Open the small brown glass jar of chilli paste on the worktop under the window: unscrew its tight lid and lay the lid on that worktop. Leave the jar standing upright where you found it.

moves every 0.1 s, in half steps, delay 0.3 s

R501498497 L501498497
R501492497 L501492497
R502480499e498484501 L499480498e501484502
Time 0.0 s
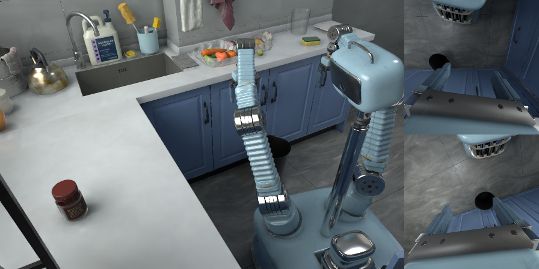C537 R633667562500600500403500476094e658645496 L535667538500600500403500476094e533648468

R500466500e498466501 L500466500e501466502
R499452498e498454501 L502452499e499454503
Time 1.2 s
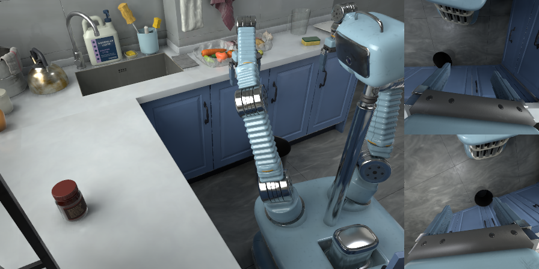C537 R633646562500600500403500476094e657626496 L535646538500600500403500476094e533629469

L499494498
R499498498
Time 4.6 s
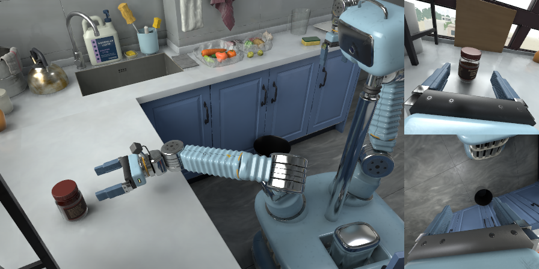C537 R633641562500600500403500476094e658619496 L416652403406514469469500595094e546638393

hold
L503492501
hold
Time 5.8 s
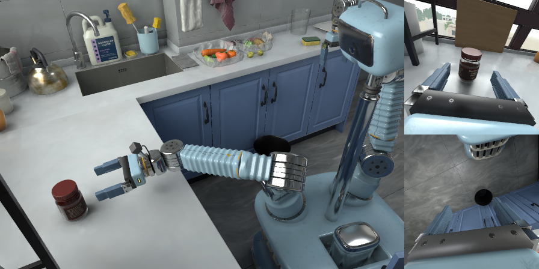C537 R633641562500600500403500476094e658619496 L416652403406514469468500595094e546637394

L433530472e441524495
L434520474e442520501
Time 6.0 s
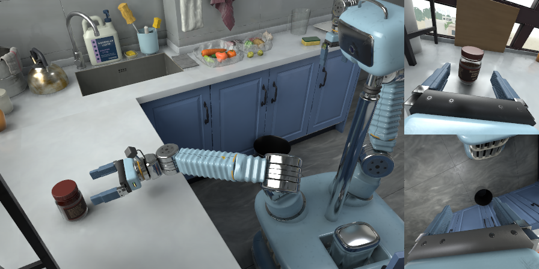C537 R633641562500600500403500476094e658619496 L411655401406514469468500595094e543638394

L438512476e446520506
L447506481e454516506
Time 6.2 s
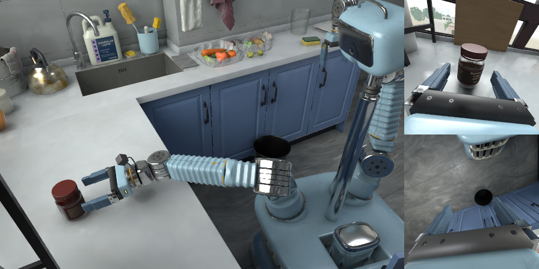C537 R633641562500600500403500476094e658619496 L405659398406514469468500595094e537640393

L456502485e461516507
L469500489
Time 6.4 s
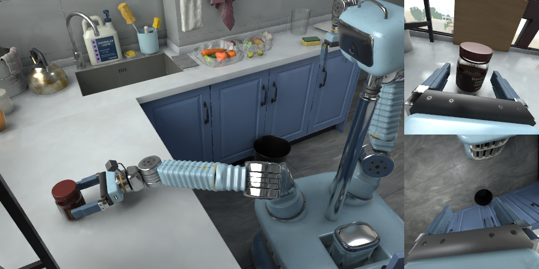C537 R633641562500600500403500476094e658619496 L398661396406514469468500595094e531642393

L483498493
hold
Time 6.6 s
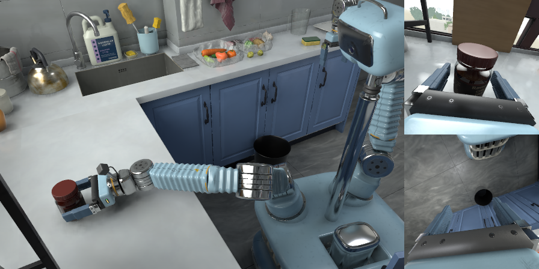C537 R633641562500600500403500476094e658619496 L393662394406514469468500595094e526644394

L501496497
hold
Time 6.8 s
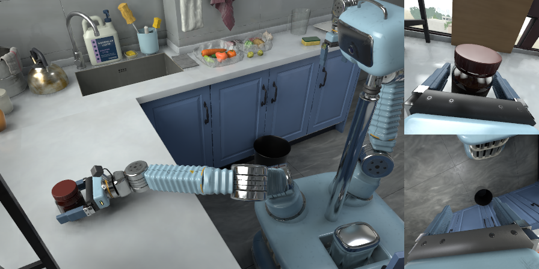C537 R633641562500600500403500476094e658619496 L389662393406514469468500595094e523645394

L502498499502502499460
L502496499502502499460
L502496499500500500460
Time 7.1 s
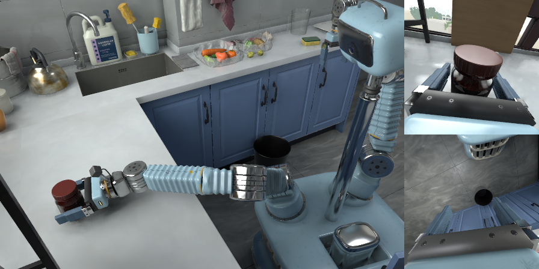C537 R633641562500600500403500476094e658619496 L389662393406514469468500595094e522646394

hold
L502496499500500500460
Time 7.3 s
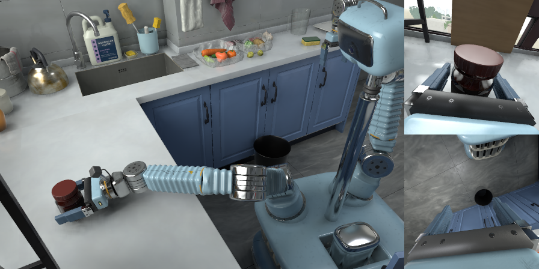C537 R633641562500600500403500476094e658619496 L389662393406514469469500595094e522646394

L502496499500500500460
L502496499500500500490
